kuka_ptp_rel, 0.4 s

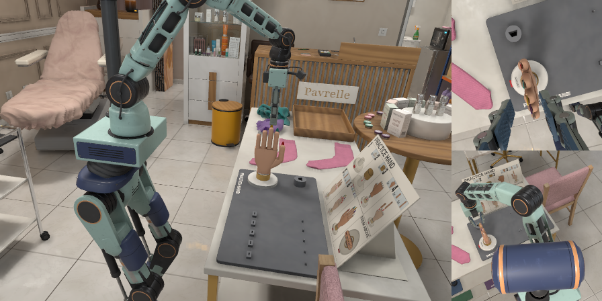R joints 2 29 34 95 -18 61 37, 501 199 285, 2 0 -100, -1 -100 0, 40. Torso joints 403. Base. Camera 497 -1003 693, -13 90 -42, 99 16 5

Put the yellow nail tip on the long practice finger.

PTP_REL {A1 11.50, A2 -24.34, A3 4.41, A4 22.33, A5 13.29, A6 -21.90, A7 -9.31}
